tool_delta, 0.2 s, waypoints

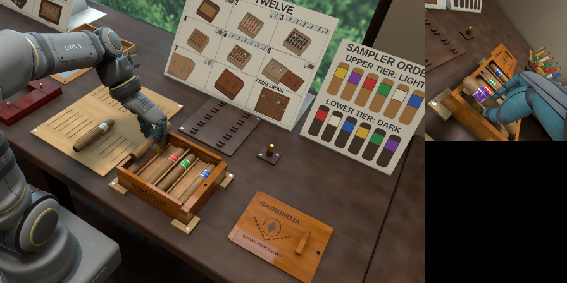R -85 575 576, 0 100 1, 85 1 -53, 7, tips 14 26 105, 13 54 105, 6 37 53. Base. Camera 656, 6 71 71, 100 -8 0

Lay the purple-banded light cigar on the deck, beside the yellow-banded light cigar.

R484525503500499500493t501511497i501490497m500500500
